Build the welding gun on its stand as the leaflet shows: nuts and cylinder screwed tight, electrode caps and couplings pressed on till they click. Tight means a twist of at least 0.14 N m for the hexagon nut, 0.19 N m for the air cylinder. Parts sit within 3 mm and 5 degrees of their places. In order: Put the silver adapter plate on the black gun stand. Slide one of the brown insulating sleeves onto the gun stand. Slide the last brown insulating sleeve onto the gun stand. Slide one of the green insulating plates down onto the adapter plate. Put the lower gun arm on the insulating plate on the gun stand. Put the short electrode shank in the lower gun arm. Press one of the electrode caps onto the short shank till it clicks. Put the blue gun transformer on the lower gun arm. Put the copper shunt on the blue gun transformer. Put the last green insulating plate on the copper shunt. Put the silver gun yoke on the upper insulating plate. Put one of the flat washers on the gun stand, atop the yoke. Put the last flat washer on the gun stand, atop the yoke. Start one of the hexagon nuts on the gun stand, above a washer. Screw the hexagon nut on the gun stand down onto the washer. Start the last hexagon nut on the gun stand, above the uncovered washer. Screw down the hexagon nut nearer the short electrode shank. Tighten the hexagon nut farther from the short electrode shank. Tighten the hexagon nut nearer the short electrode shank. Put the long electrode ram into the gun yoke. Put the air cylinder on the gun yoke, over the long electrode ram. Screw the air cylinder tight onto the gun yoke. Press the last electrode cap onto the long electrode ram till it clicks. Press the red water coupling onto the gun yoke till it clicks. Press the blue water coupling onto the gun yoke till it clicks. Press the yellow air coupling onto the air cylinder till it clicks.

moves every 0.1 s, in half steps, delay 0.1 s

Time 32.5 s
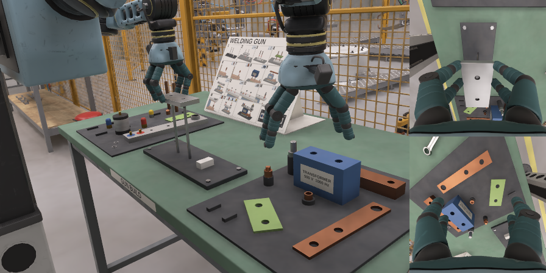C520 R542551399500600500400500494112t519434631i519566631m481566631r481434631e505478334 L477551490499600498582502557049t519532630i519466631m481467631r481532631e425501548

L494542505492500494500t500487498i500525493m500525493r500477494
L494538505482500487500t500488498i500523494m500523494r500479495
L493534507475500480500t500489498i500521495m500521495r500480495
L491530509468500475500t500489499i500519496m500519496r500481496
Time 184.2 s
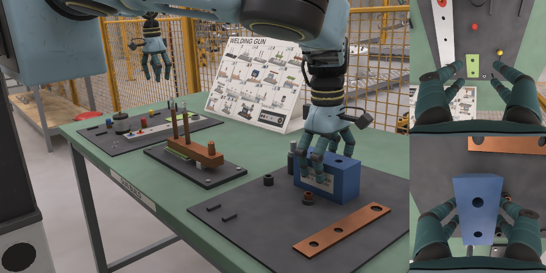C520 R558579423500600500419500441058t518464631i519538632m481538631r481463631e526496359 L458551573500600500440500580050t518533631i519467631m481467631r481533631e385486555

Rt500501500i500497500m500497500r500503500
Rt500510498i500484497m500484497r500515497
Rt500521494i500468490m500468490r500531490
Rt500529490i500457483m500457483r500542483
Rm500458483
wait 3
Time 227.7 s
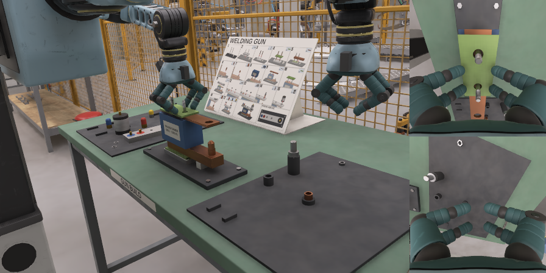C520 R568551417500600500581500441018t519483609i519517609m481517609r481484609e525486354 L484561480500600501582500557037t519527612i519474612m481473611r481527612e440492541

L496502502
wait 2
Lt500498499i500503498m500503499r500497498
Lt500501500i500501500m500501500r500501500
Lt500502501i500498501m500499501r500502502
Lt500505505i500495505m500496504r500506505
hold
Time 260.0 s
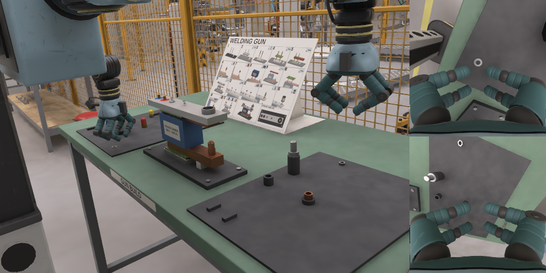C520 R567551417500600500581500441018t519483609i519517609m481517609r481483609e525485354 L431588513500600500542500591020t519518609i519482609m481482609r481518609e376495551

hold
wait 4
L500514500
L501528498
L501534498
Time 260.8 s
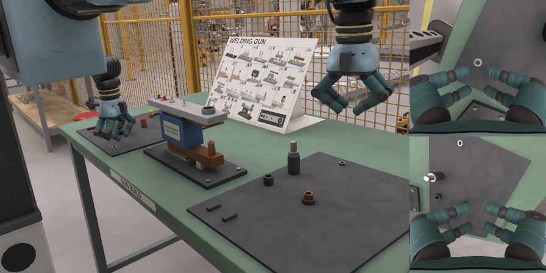C520 R567551417500600500581500441018t519483609i519517609m481517609r481484609e525485354 L431588513500600500542500591020t519518609i519482609m481482609r481518609e377495552

L498532499
L498524499
L498518499
hold
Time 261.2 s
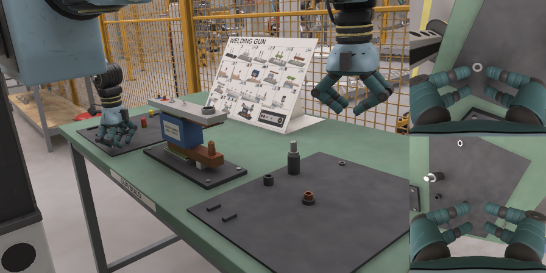C520 R568551417500600500581500441018t519483609i519517609m481517609r481484609e525485354 L431594513500600500542500591020t519518609i519482609m481482609r481518609e380498552

hold
hold
Lt500495500i500505500m500505500r500495500
hold
Lt500495500i500505500m500505500
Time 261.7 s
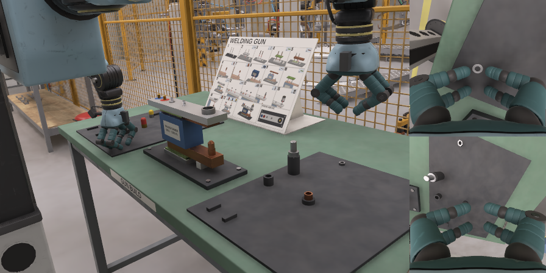C520 R567551417500600500581500441018t519483609i519517609m481517609r481484609e525485354 L431595513500600500542500591019t519517609i519482609m481482609r481518609e380498552

Lt500495500i500505500m500505500r500495500
Lt500495500i500505500m500505500r500495500
Lt500495500i500505500m500505500
Lt500499500i500500501m500505500r500495500
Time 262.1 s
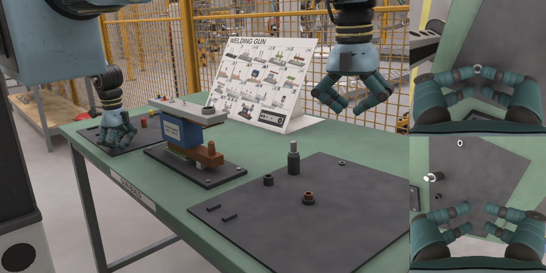C520 R567551417500600500581500441018t519483609i519517609m481517609r481484609e525485354 L431595513500600500542500591006t519511609i519489609m481489609r481511609e380498552

Lt500501500m500505501r500495501
Lt500500499i500500499m500504500r500495500
Lt500498499i500502499m500501499r500500499
L497500500t500496498i500505497m500502497r500498497
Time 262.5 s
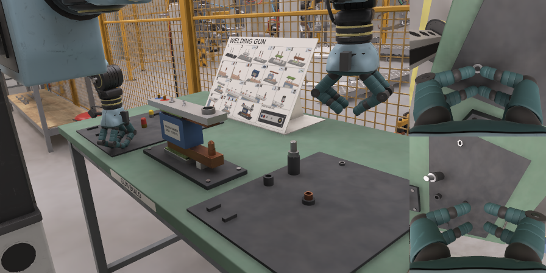C520 R567551417500600500581500441018t519483609i519517609m481517609r481483609e525485354 L431595513500600500542500591006t519511609i519489609m481494609r481507609e380498552

L497494500
L497488500
L498482499
L503472502
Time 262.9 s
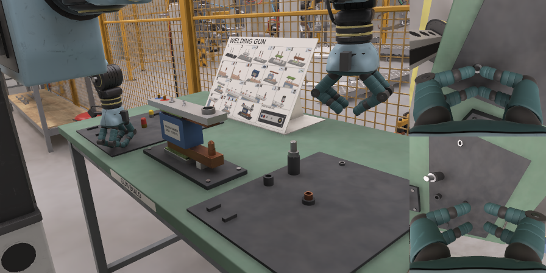C520 R568551417500600500581500441018t519483609i519517609m481517609r481483609e525485354 L431594513500600500542500591006t519510609i519488609m481494608r481507608e380498552

L526442518
L552406537
L572374551
L579356551
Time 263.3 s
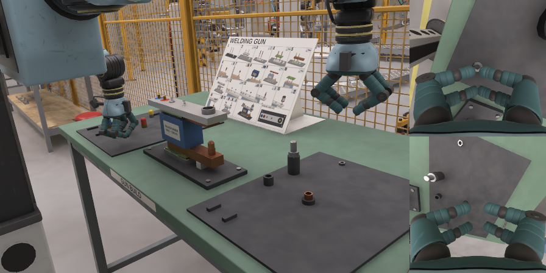C520 R567551417500600500581500441018t519483609i519517609m481517609r481484609e525485354 L435585516500600500542500591005t519510609i519489609m481494608r481507608e378495552

L573354535500504500500
L566366510500508500500e541464514
L564396469500514500500
L563426432500522500500
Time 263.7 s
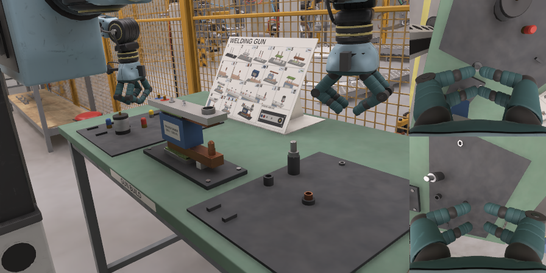C520 R567551417500600500581500441018t519483609i519517609m481517609r481483609e525485354 L448562523500600500543500590004t519510609i519489609m481494608r481507608e380489553

L561454396500528500500
L557472371500532500500
L553480359500534500500e670500485
L556484356500534500500e674498469
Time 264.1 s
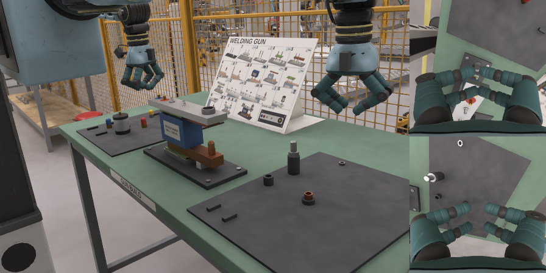C520 R567551417500600500581500441018t519483609i519517609m481517609r481483609e525485354 L459552508500600501556499583004t519510609i519489609m481494608r481507608e400487556

L575484369498534499500e669500448
L600484387498534499500e658498433
L618486399498534499500
L620490411498532499500
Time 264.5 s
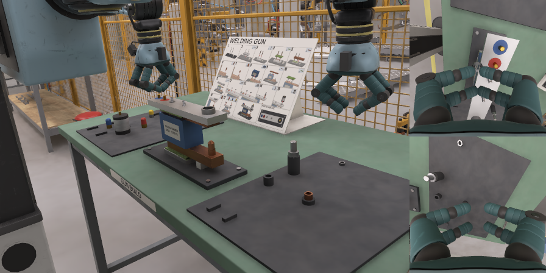C520 R568551417500600500581500441018t519483609i519517609m481517609r481483609e525485354 L471549486499600501571499570005t519510609i519489609m481494608r481507608e429486549

L592508433497524498500
L554526458497516498500
L523528482
hold
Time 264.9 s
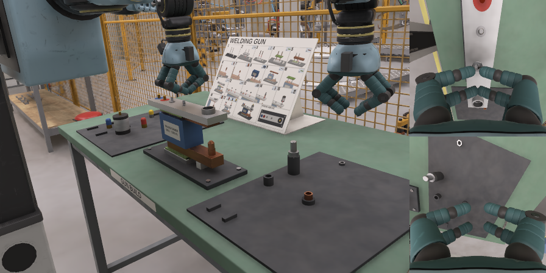C520 R568552417500600500581500441018t519483609i519517609m481517609r481484609e525485354 L488550473499600501581501558005t519510609i519489609m481494608r481507608e446487537

L500506500
hold
L500500500
hold
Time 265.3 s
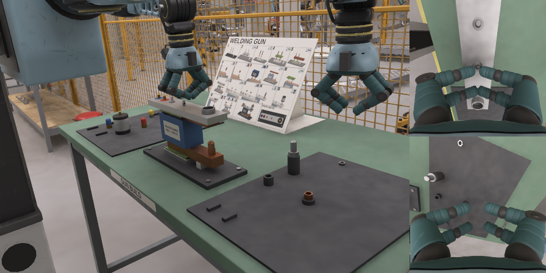C520 R567551417500600500581500441018t519483609i519517609m481517609r481483609e525485354 L489552473500600500582500557005t519510609i519489610m481494608r481507608e447489536

L500500500
L501498498
L502498497501498498500
hold
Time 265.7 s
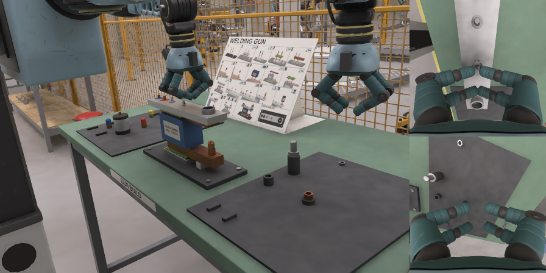C520 R568551417500600500581500441018t519483609i519517609m481517609r481484609e525485354 L490552472500600500582500557005t519510609i519489610m481494608r481507608e447489536

L498502499
L497504500
L497508500
L497512500
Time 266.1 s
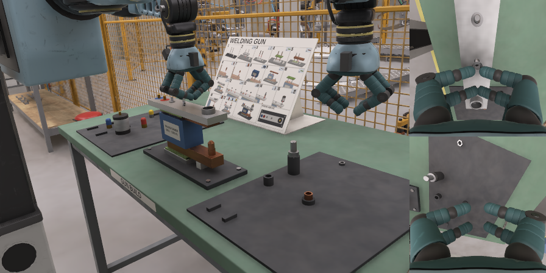C520 R568551417500600500581500441018t519483609i519517609m481517609r481483609e525485354 L490552472500600501581499558005t519510609i519489610m481494608r481507608e448489535

L497512500
L497512500
L497510500
hold
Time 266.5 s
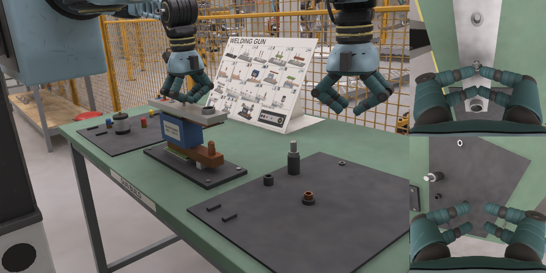C520 R567551417500600500581500441018t519483609i519517609m481517609r481483609e525485354 L490554472500600501581499558005t519510609i519489610m481494608r481507608e448490535

hold
hold
L497506500
L497510500
L497512500
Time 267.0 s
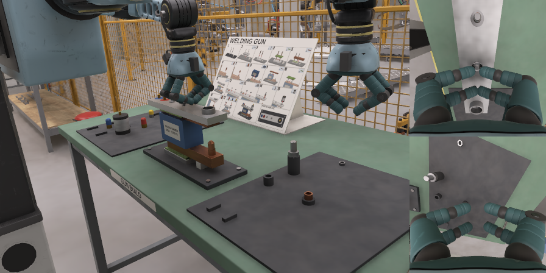C520 R568551417500600500581500441018t519483609i519517609m481517609r481483609e525485354 L490555472500600501581499558005t519510609i519489609m481494608r481507608e448490535

L497512500
hold
hold
hold
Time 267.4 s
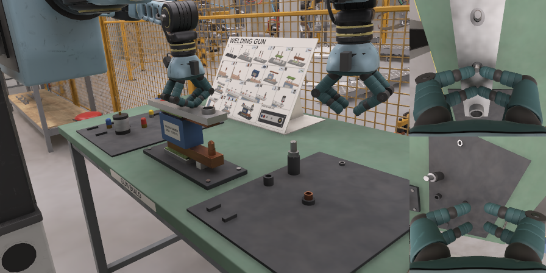C520 R568551417500600500581500441018t519483609i519517609m481517609r481483609e525485354 L490557472500600501581499558005t519510609i519489609m481494608r481507608e448491535

Lt500498499i500504497
Lt500499500i500501500m500501500r500499500
Lt500501500i500499500m500499500r500501500
Lt500504500i500497500m500497500r500503500
Lt500506500i500494500m500494500r500506500
Lt500510500i500490500m500490500r500509500
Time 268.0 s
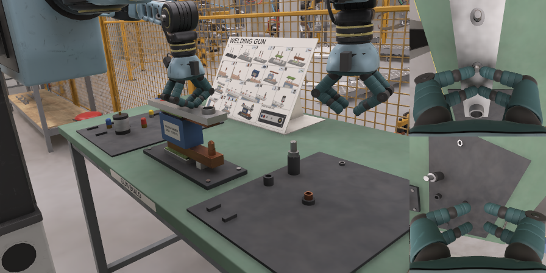C520 R568551417500600500581500441018t519483609i519517609m481517609r481484609e525485354 L490557472500600501581499558006t519510609i519488608m481493608r481508608e448491535

Lt500509501i500490501m500491501r500508501
Lt500508501i500491501r500506501
L497500500
L497494500i500495501
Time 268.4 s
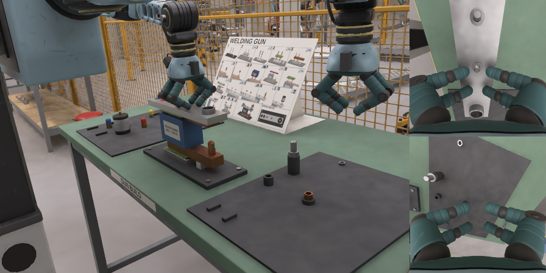C520 R568551417500600500581500441018t519483609i519517609m481517609r481484609e525485354 L490557472500600501581499558024t519520608i519480608m481484609r481516609e448491535

L499486502t500501500i500499500m500500499r500500499
L497472500t500497499i500505499m500503498r500497498
L497460500t500496498i500507498m500504498r500496498
L496468499t500496500i500504500m500499501r500501501
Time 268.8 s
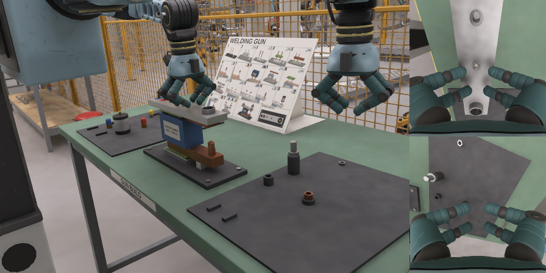C520 R568551417500600500581500441018t519483609i519517609m481517609r481484609e525485354 L490555472500600501581499558029t519522609i519477609m481483608r481517608e448490535

L497480500t500500501i500501500m500499501r500501501
Lt500498500i500502500m500501500r500499500
Lt500500501i500501501m500498501r500502501
L497500500
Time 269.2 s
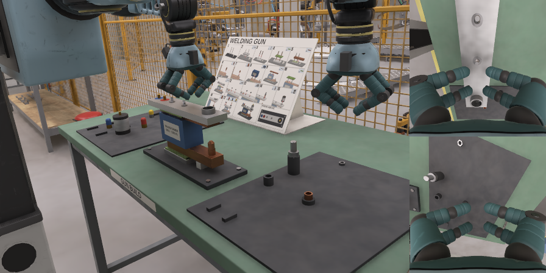C520 R568551417500600500581500441018t519483609i519517609m481517609r481483609e525485354 L490551472500600501581499558021t519519609i519481608m481484608r481516608e448488535

hold
L495492507500502500500
L495476518500504500500
L491476550500512500500t500499500i500501500m500501500r500499500
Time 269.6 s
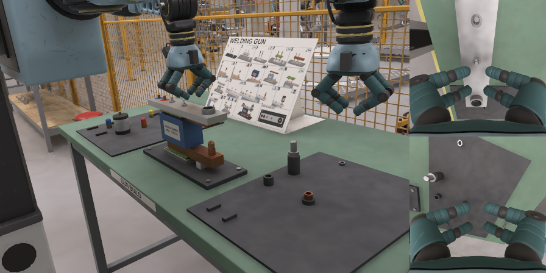C520 R568551417500600500581500441018t519483609i519517609m481517609r481484609e525485354 L490550473500600501582499557020t519519609i519482609m481482609r481517609e447488535

L485496594500520500500
L481520631500528500500
L477534650500532500500t500499500
L475538656500534500500
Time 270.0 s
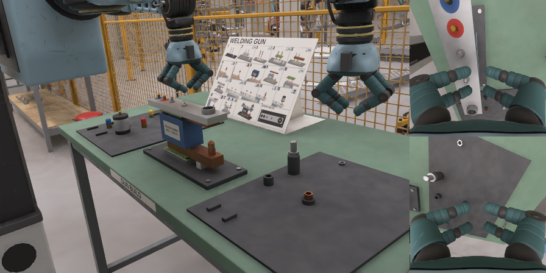C520 R568551417500600500581500441018t519483609i519517609m481517609r481483609e525485354 L488550489500600500588500547019t519518609i519483609m481483609r481517609e438487543

L475538656500534500500
L476538655502534501500
L476538655502534501500r500501500e417502527
L476538655503534500500e427500520
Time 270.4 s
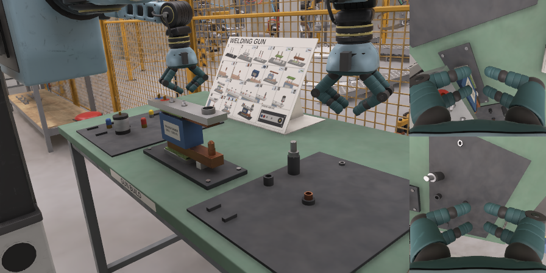C520 R568551417500600500581500441018t519483609i519517609m481517609r481484609e525485354 L485557515500600499596500529018t519517609i519483609m481483609r481517609e421489552

L477538658503534500500e439502513
L477538658503534500500e450506509
L475538656503534500500e459506506
L476540655503534500500
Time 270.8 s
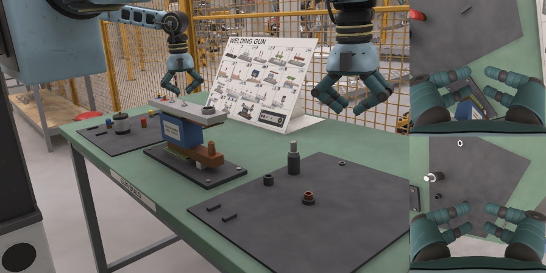C520 R567551417500600500581500441018t519483609i519517609m481517609r481483609e525485354 L481564542500600499600500509018t519517609i519483609m481483609r481517609e409489555

L478538656503534500500
L478538656503532500500
L478538656503534500500
L479544647501532498500
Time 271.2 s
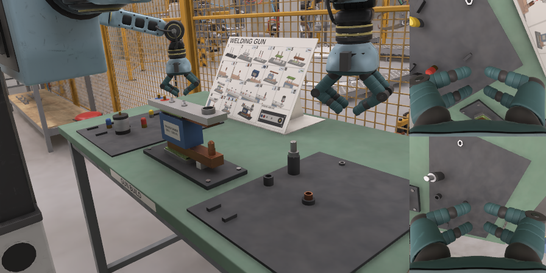C520 R567551417500600500581500441018t519483609i519517609m481517609r481484609e525485354 L478571568499600499599501489018t519517609i519483609m481483609r481517609e406491555

L481554634503530500500
L487564601504522498500
L492570560504514498500
L496560527
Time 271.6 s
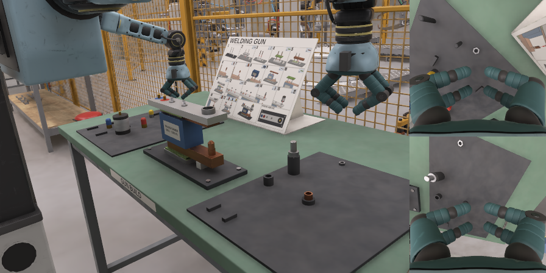C520 R567551417500600500581500441018t519483609i519517609m481517609r481483609e525485354 L475580590499600499596500474018t519517609i519483609m481483609r481517609e412496553

L499536509
hold
hold
hold
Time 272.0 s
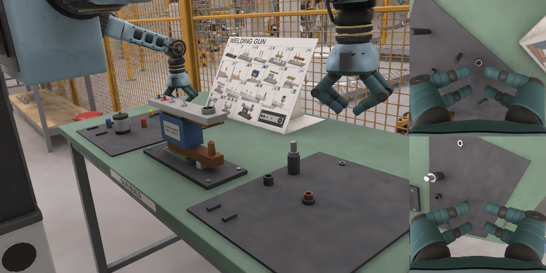C520 R567551417500600500581500441018t519483609i519517609m481517609r481484609e524485354 L474586592500600500596500472018t519517609i519483609m481483609r481517609e416501551

hold
L500500497
hold
L501500496
L501498496
hold
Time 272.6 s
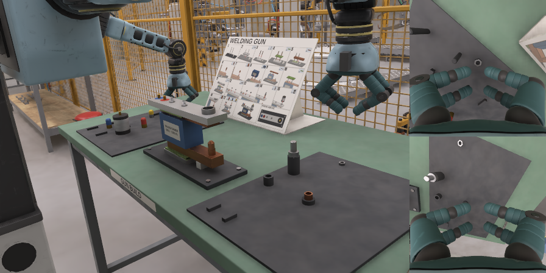C520 R567551417500600500581500441018t519483609i519517609m481517609r481484609e525485354 L475587592500600500596500472018t519517609i519483609m481483609r481517609e416501551

hold
hold
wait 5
L497500498500494500500
L495504497500488500500t500498499i500503499m500503499r500497499
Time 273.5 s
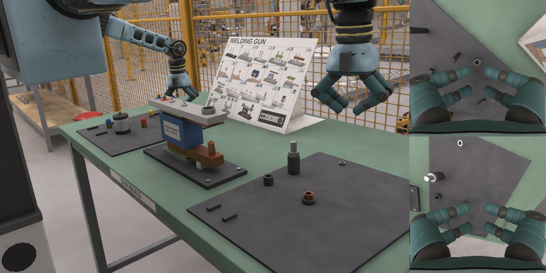C520 R567551417500600500581500441018t519483609i519517609m481517609r481484609e525485354 L475586591500600500596500472018t519517609i519483609m481483609r481517609e417501551

L495516497500488500500t500499500i500500501m500500501r500499500
L497526498t500498499i500502499m500503499r500497499
L500532497t500500501i500500501m500500501r500500501
L498530499t500499500i500501500r500499500
